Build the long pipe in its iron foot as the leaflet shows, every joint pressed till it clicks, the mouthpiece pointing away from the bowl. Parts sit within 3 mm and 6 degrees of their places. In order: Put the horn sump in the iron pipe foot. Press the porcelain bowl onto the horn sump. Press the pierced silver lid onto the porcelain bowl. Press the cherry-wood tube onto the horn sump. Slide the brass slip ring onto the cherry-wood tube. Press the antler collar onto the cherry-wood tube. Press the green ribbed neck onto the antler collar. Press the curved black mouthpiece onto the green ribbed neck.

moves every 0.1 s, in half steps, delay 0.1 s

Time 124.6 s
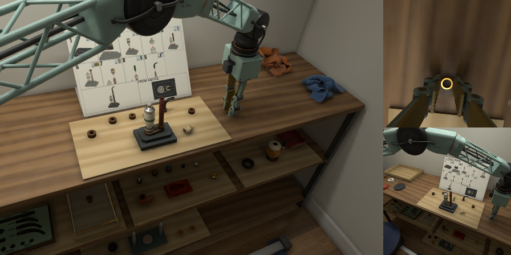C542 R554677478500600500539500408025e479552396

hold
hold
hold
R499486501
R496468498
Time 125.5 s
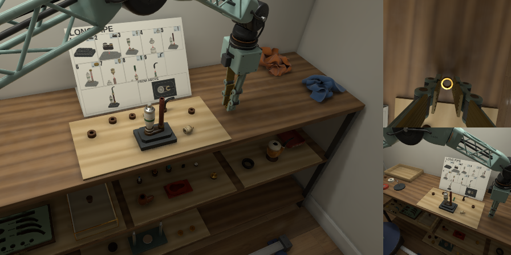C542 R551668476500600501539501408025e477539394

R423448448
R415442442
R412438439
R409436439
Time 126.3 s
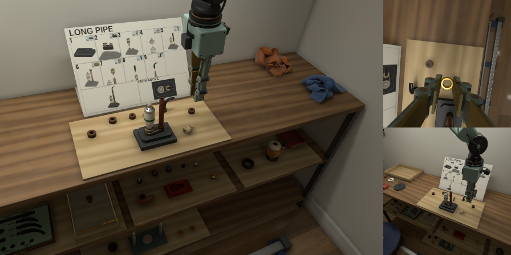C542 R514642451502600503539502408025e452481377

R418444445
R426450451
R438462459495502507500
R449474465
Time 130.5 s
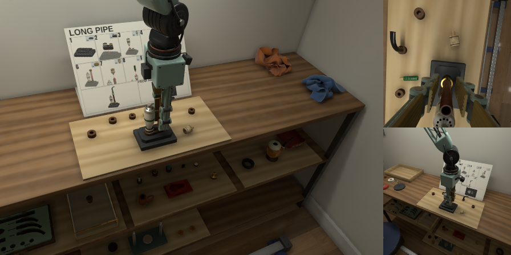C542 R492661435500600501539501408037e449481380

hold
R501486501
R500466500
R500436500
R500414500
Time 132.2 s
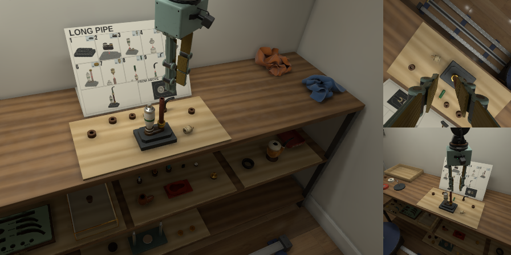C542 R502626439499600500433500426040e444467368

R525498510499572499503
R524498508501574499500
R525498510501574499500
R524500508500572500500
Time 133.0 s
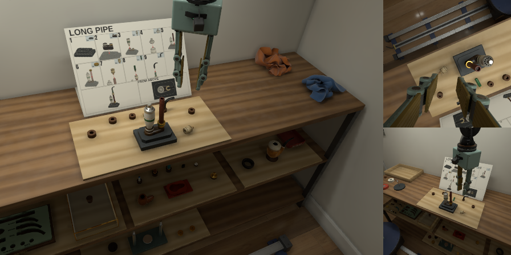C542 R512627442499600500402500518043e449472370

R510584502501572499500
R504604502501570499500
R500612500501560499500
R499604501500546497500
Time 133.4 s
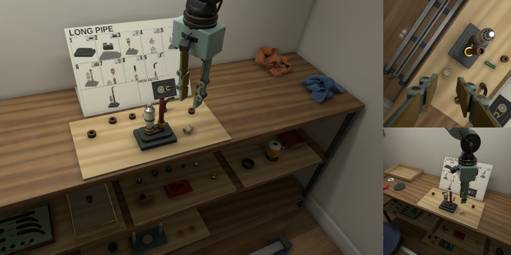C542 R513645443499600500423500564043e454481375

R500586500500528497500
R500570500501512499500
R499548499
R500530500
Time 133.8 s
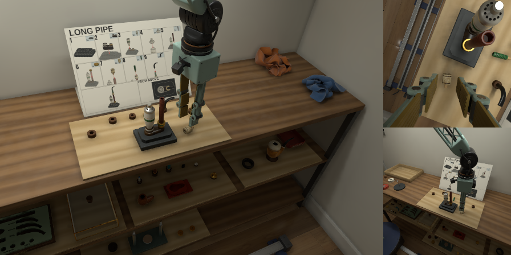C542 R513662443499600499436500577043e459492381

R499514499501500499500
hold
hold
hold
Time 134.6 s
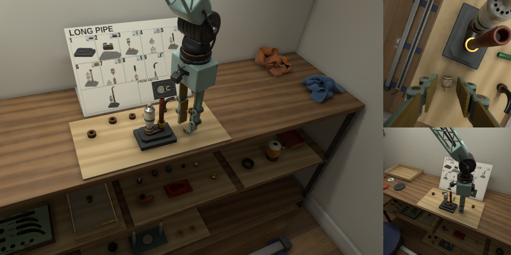C542 R513669443500600500436500577043e462497383

R500534500
R500524500
hold
R500502500
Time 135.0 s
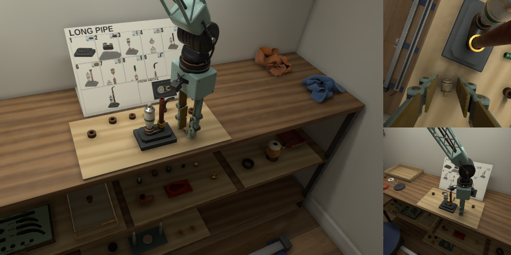C542 R513675443500600500436500577043e463500385

hold
R500500500500500500460
R500500500500500500460
R500500500500500500460
R500500500500500500460
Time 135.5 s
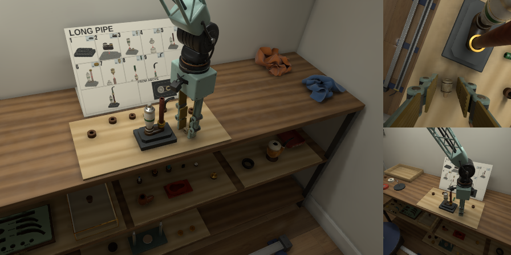C542 R513675443500600500436500577035e463500385

hold
hold
hold
hold
R500484500
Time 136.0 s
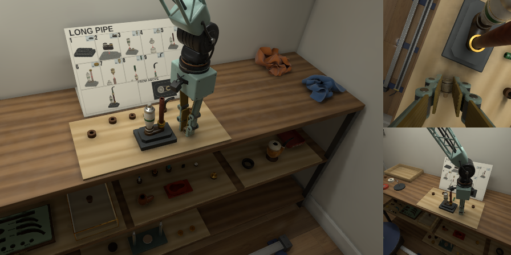C542 R513675443500600500436500577022e463500385

R500466500
R500436500501502501500
R499418501505508506500
R499398501515520516500
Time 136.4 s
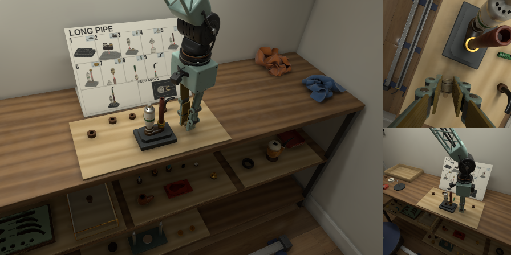C542 R513666443500600501437499577022e461496383

R499390499521532527500
R497390497529542538500
R493396498532548547500
R490416495533550554500
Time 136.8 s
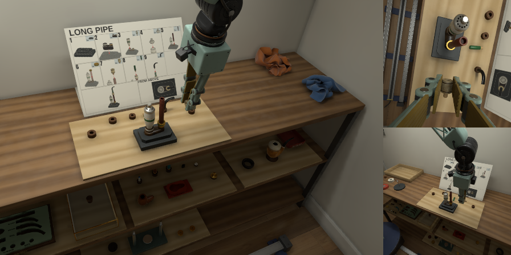C542 R512643443486597518460477589022e461482369

R485442492530546557500
R479466489530544559500
R474480486527542562500
R472488485524540565500
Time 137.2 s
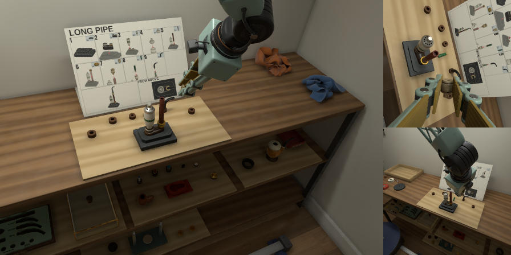C542 R508632441463582544504454589022e470479355

R472490485519536569500
R472490485519532572500
R473488482518528573500
R473488482516524574500
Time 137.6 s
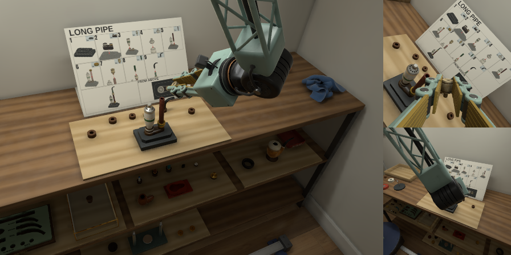C542 R502629438446554565548457576022e484488347

R474490483513518574500
R475492485512512573500
R475494485510508567500
R481498488510504556500
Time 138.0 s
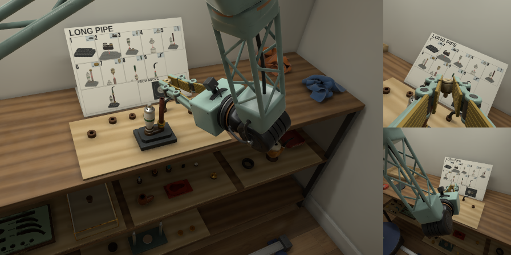C542 R497627434437520575573483566022e497504345

R485504489508502544500
R492516494506500527500
R494522497504500513500
hold
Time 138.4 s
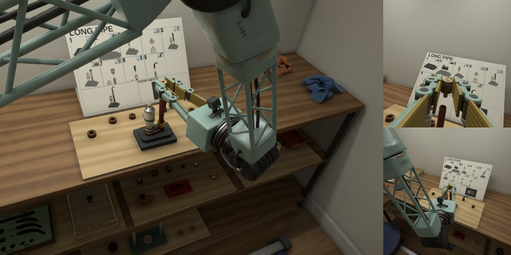C542 R494628433436501577577499564022e504518346

hold
hold
R500510500
R500520500
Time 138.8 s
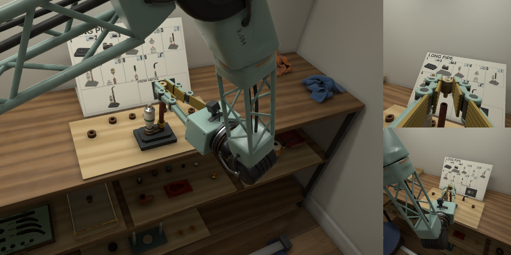C542 R494629433436500577577500564022e505521346

R500522500
R500518500
R500514500
R500512500
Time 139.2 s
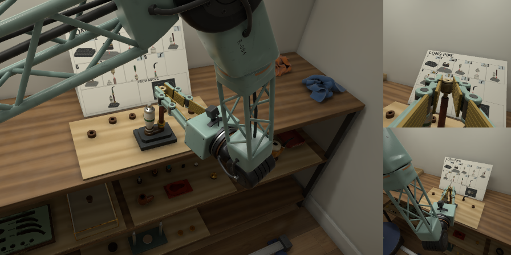C542 R494633433436500577577500564022e507525347

R500508500
hold
hold
hold
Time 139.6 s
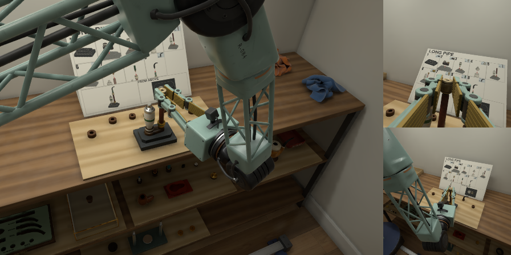C542 R494635433436500577577500564022e507526347

R500508500
R500516500
R500520500
R500520500
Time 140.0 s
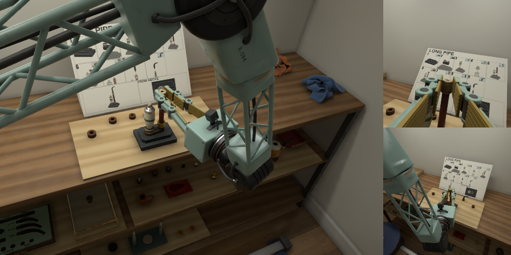C542 R494636433436499577577500564022e507527347

R500520500
R499518501496500498500
R499510501
R499502501
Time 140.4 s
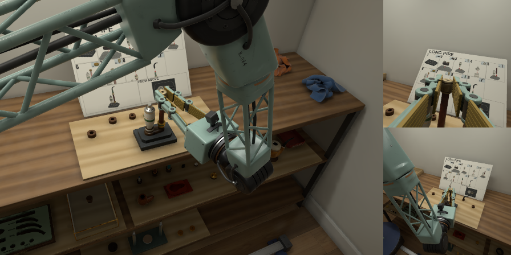C542 R494636433436498577577500564022e508529348

R500496500
R500492500
R500490500
R500494500
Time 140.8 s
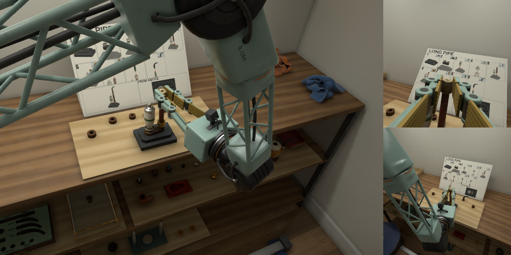C542 R494635433436500577577500564022e507527347

hold
hold
R501506499
R501510499500500500515
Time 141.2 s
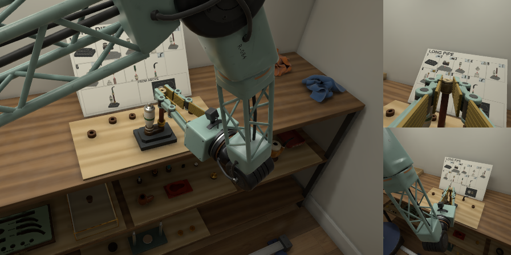C542 R494635433436500577577500564022e507527347

R500510500
hold
hold
hold
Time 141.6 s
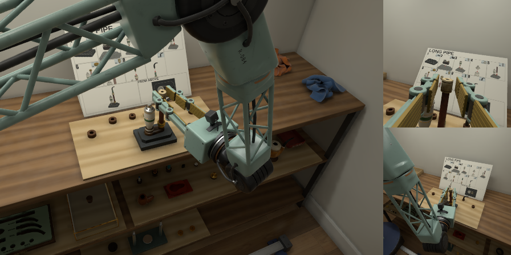C542 R494637433436499577577500564038e508528348

hold
R500484500
R500466500499500499500
R494444508490500492500
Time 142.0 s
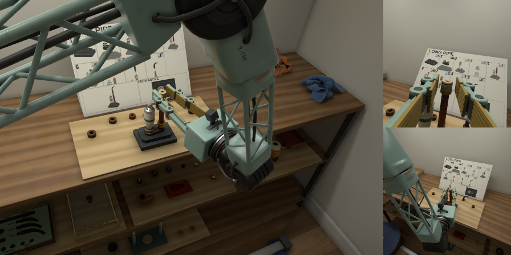C542 R494634433436500577577500564038e507527347

R486436518479500486497
R476452533466500477500
R471484540456500470496
R467504547449500465500
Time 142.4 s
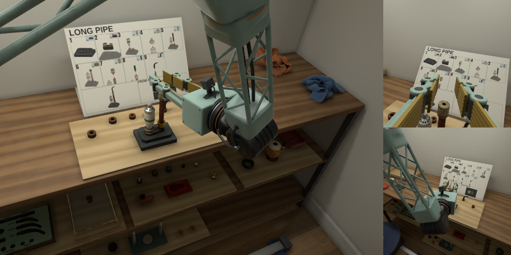C542 R490624437438520576577502563034e497506347

R465510551442500460500
R465514551440502457500
R467518549440504455500
R471524543444506456500
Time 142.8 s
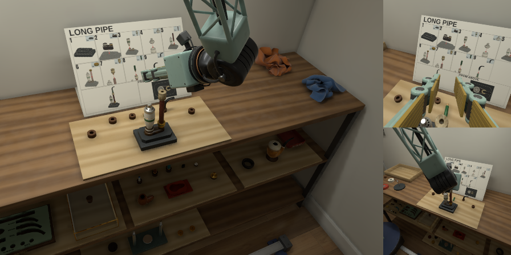C542 R482628449450565557579507561034e469478357

R480534534448506458500
R487546525454504461500
R491554517456504464500
R494564508461504466500
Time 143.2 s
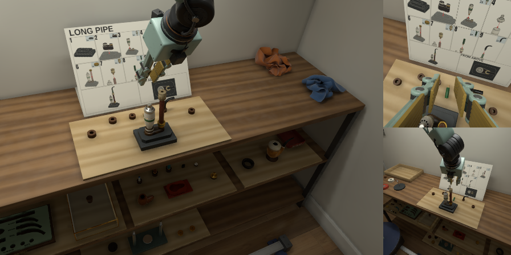C542 R479637454471590532582506557033e451472368

R498570504462504467500
R499576501463504469500
R500586500466506469500
R500592497470504470500
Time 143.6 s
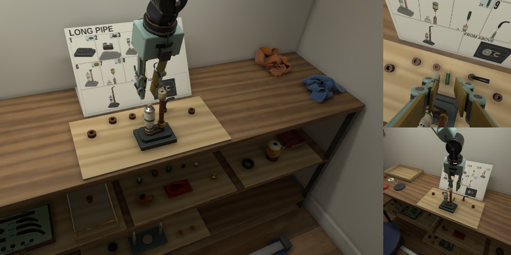C542 R479649455488599512584504554033e444477379

R500586497478502479500
R500568497
R500548497
R500528497499500496500
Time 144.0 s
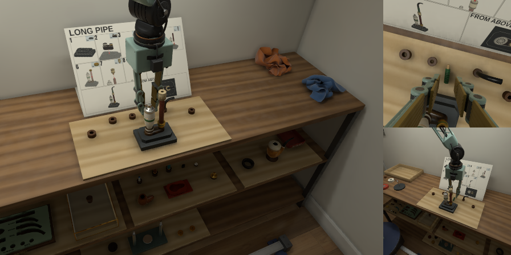C542 R479665455499600500585501552034e441488391

R500514497
hold
hold
hold
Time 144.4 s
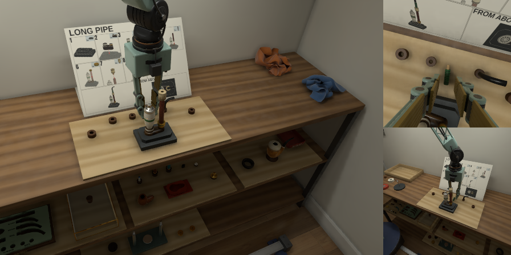C542 R479668455500600500585500552033e441490393

R499508499500498500500
R497518500500496500500
R499530501
R500532500500498500500
R501526499
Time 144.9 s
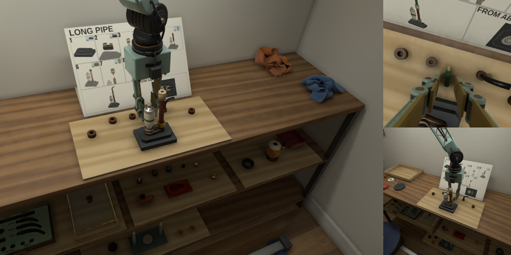C542 R479672455500600500584500554034e442494395

R500518500
R500508500
hold
hold
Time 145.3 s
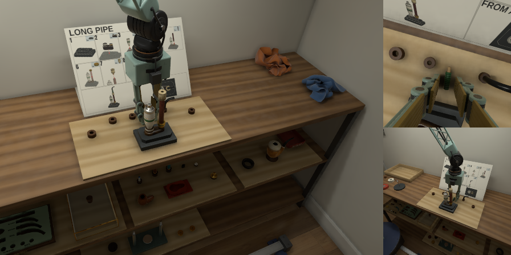C542 R479675455500600500584500554033e442495396

R500502500500500500490
R500502500500500500490
R500502500500500500490
R500500500500500500474
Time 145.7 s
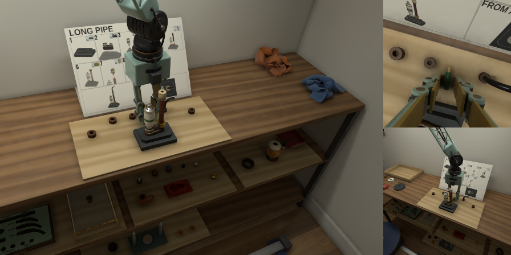C542 R479675455500600500584500554026e442495396

hold
hold
hold
hold
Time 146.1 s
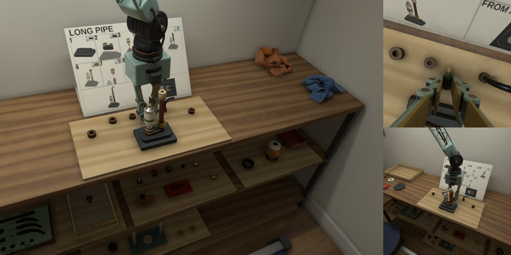C542 R479675455500600500584500554013e442495396

hold
hold
R500484500
R500466500
R500436500501496501500
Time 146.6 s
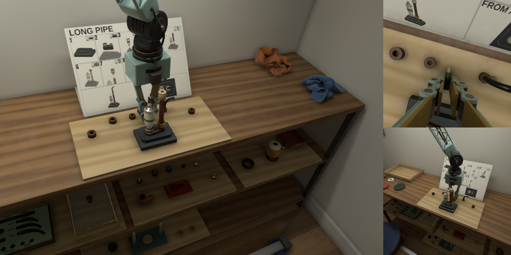C542 R479675455500600500584500554012e442494396

R500418500501490504500
R500402500507476510500
R500398500511462515500
R500400500513454518500
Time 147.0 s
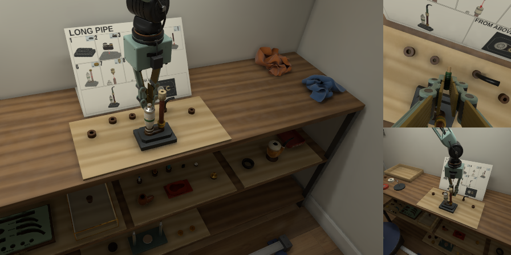C542 R478656455497600504577500564012e440480385

R500402503516450518500
R501408501519450518500
R501416499522448518500
R503424497523448517500
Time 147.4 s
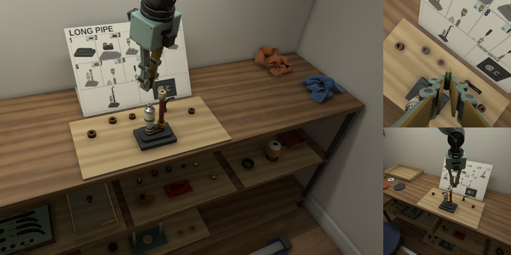C542 R478638455486598511554498584012e441472376

R504438496526448514500
R505452493529448514500
R509466492531448513500
R510478491532450511500
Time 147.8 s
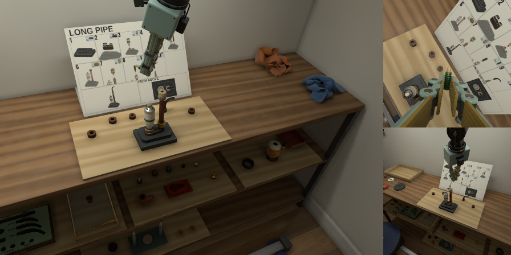C542 R479623453471593522515482597012e447468366

R512490486535452509500
R511498485538452509500
R512500484541450506500
R513500485542452505500
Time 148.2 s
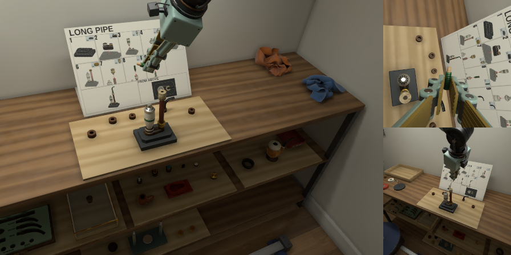C542 R481621451457585531482458589012e456471362

R514498482547452504500
R514498482549452504500
R514498482552454501500
R514498482554456500500
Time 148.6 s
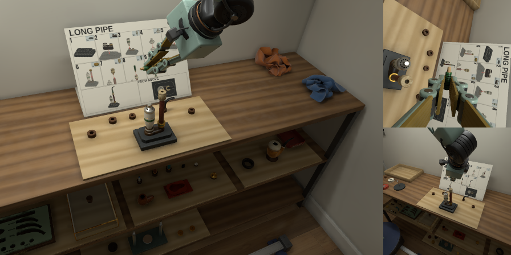C542 R484620448446575539457436564012e464476359

R514498482555458498500
R515498484558460499500
R514500482562462497500
R515500481565466495500
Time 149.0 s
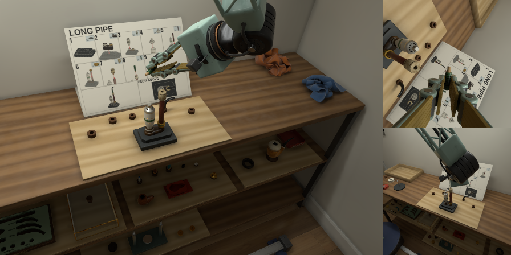C542 R487619444434560546442421519012e476485356

R515498481567468493500
R515496481567470493500
R514498482568474492500
R512500481571478492500
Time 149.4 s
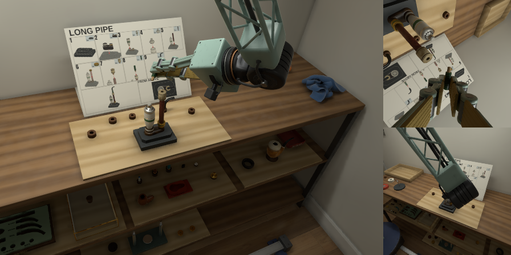C542 R490619440426541553438429467012e487496353

R512498481573480491500
R515498481571484492500
R514498482568488492500
R512500484563492492500
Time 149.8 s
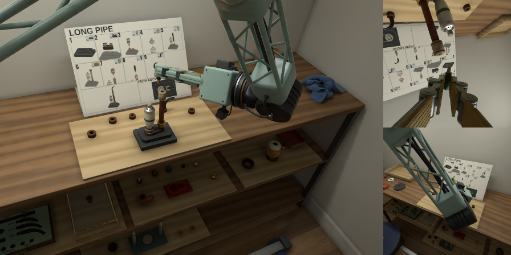C542 R493618436420520557441462429012e496509351

R511504485553496493500
R508508490541498495500
R503516494526498498500
R500522497
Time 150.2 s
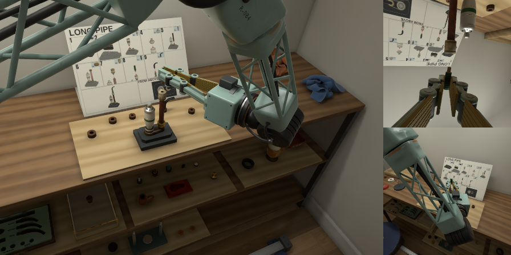C542 R495618433418503558442496419012e503520351

R499516499503500500500
hold
R500502500
hold
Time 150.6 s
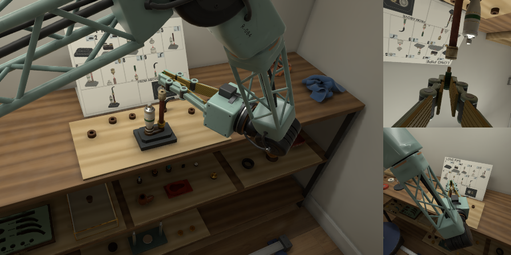C542 R495621433418500558442500418012e504525352

hold
hold
R499508501
R499516501
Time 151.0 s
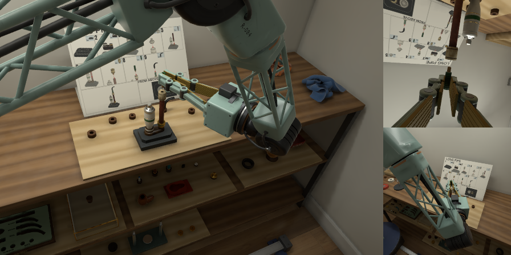C542 R495622433418500558442500418012e504525352

R500520500
R500520500
R500516500
R500512500
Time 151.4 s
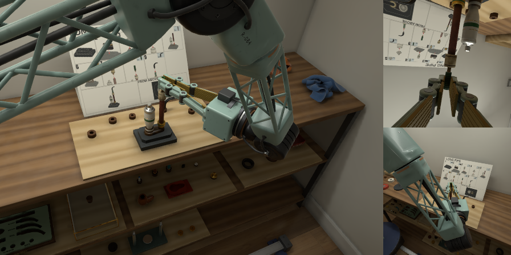C542 R495626433418500557443500418012e505529352

hold
hold
hold
R500506500
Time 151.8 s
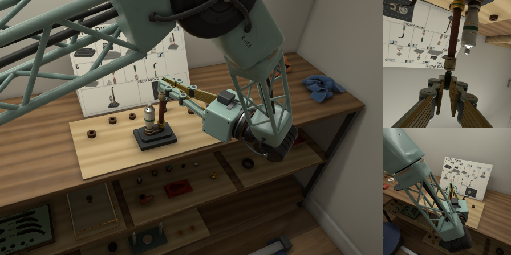C542 R495626433418500558442500418012e506529352

R500514500
R500518500
R500518500
hold
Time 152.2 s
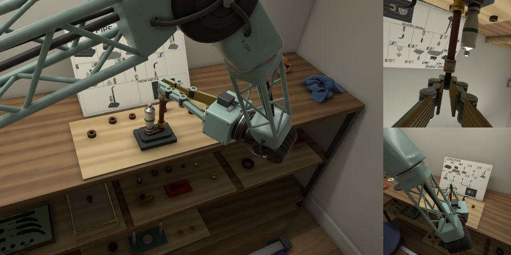C542 R495628433418499557443500418012e506531353

hold
R499508501
R499500501
R499494501499500499500
